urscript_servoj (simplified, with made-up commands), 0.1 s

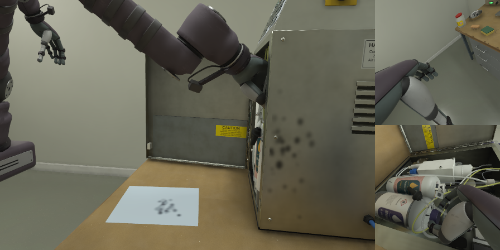R joints -25 -31 -103 103 -118 -8 13, 82 -894 229, -15 -69 -71, 98 -22 0, 9, tips 19 30 137, 13 71 140, 7 37 66, -9 37 57, -23 36 52. L joints -27 18 18 94 129 -63 -121, 482 -78 370, 0 0 -100, -100 0 0, 114, tips 15 24 137, 21 -109 141, 4 -109 141, -13 -110 136, -28 -111 118. Torso joints 520. Camera -512 -779 309, 97 15 -17, 16 -99 2
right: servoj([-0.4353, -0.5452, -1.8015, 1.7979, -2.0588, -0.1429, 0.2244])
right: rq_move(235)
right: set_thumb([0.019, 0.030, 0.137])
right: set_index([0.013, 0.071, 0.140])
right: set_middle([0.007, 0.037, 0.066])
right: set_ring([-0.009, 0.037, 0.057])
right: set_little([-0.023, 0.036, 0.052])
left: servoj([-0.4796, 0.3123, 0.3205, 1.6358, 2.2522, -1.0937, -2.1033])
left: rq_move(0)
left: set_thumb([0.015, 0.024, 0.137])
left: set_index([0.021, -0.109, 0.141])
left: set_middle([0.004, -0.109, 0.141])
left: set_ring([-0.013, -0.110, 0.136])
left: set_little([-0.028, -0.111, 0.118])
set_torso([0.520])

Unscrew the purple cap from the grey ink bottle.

right: servoj([-0.4517, -0.5585, -1.8104, 1.7923, -2.0639, -0.1391, 0.2157])
right: rq_move(255)
right: set_thumb([0.021, 0.070, 0.118])
right: set_index([0.022, 0.014, 0.111])
right: set_middle([0.007, 0.036, 0.066])
right: set_ring([-0.009, 0.037, 0.058])
right: set_little([-0.023, 0.035, 0.052])
left: servoj([-0.4807, 0.3141, 0.3206, 1.6332, 2.2519, -1.0955, -2.1034])
